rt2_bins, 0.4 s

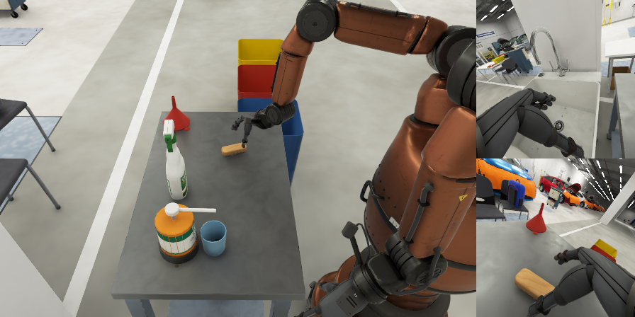R 483 -456 81, 44 4 -90, 16 -99 3, 81, tips 13 -9 104, 20 87 105, 5 88 105, -9 34 56. L 466 214 210, 31 -39 -87, -77 -64 1, 81, tips 13 10 103, 18 -89 104, 3 -90 105, -11 -90 102. Camera 648 472 854, -13 -72 -68, -99 17 0

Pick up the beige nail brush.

0 146 131 98 128 128 128 97 128 141 129 128 120 128 128 120 128 128 128 128 128 128 128 128 128 128 0 128 128 128 128 128 128 128 128 128 128 128 128
